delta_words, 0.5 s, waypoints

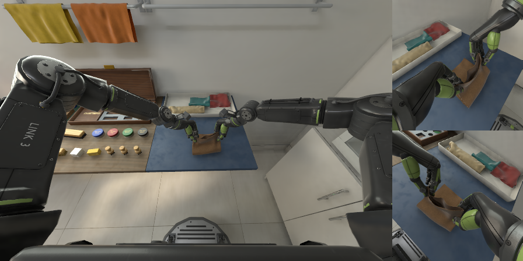R 109 522 404, -24 91 -34, -33 26 91, 0, tips 15 41 124, 21 55 125, 4 53 125, -13 49 121, -27 51 109. L -2 523 402, 38 86 -33, -44 -14 -89, 0, tips 15 -39 126, 22 -53 126, 3 -49 126, -12 -47 122, -27 -49 109. Base. Head 0 49. Camera 1392, 0 75 66, 100 0 0

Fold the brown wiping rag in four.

R right 1 down 16 away 24 tipnear 8t501504499i500497498m500499499r500500500l500500500 L down 16 away 30 tipnear 8 ccw 1 tipleft 6t501489497i499507498m501504498r500499500l500500500 B500500500
